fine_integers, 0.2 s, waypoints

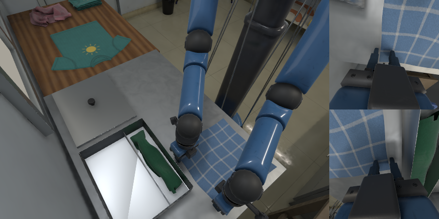R 519 93 18, 0 0 -100, 98 -18 0, 32. L 553 299 18, 0 0 -100, -98 17 0, 32. Base. Camera 787 235 729, -43 -39 -81, -69 72 2
51876,9310,1794,-24099,-20103,56,3245,55331,29949,1848,-20185,24065,-27,3214,0,0,0

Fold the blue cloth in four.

51842,9352,1023,-24096,-20108,0,3245,55337,29873,1068,-20171,24031,-41,3214,7,-2,1
